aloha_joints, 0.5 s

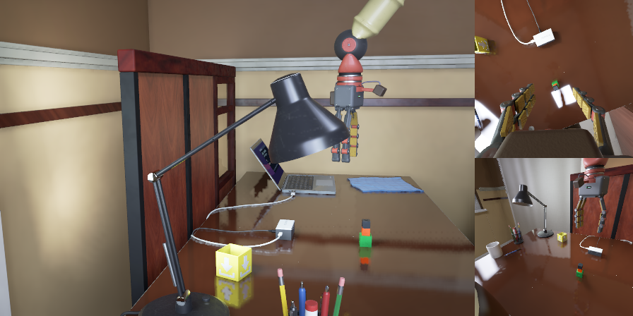R joints -36 21 22 99 0 38 13, 483 323 999, 0 0 -100, 39 -92 0, 86. Torso joints 305. Camera -304 1208 1187, 82 -55 -17, -56 -83 -1
[-0.620, 0.369, 0.386, 1.722, -0.004, 0.664, 0.223, 0.65, 0.305]

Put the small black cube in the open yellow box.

[-0.633, 0.408, 0.511, 1.805, -0.012, 0.419, -0.075, 0.32, 0.305]
